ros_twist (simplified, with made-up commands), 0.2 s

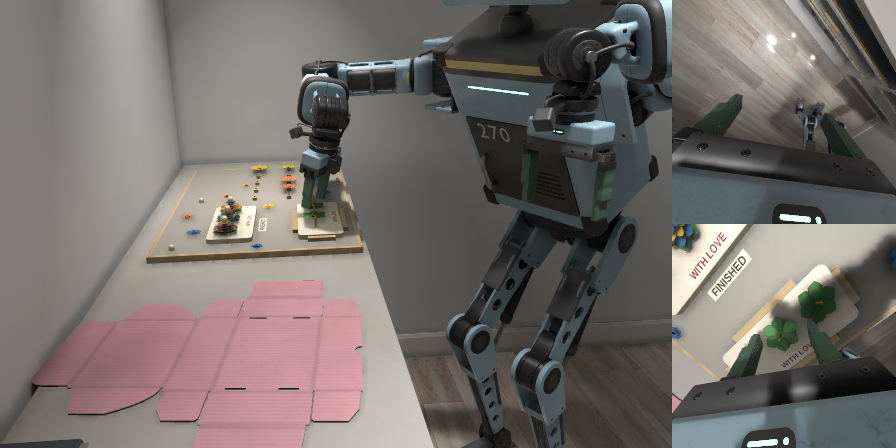R 486 -250 71, 11 -21 -97, -86 -52 1, 63. L 450 395 214, 0 0 -100, 0 -100 0, 110. Base. Camera 1199 936 491, -52 -79 -33, -83 55 -2

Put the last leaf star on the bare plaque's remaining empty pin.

right_twist: {linear: {x: -0.099, y: -0.154, z: 0.058}, angular: {x: 0.04, y: 0.02, z: 0.00}}
right_gripper: {position: 0.063}
left_twist: {linear: {x: 0.000, y: 0.000, z: 0.000}, angular: {x: 0.00, y: 0.00, z: 0.00}}
left_gripper: {position: 0.110}
cmd_vel: {linear: {x: 0.000, y: 0.000}, angular: {z: 0.00}}
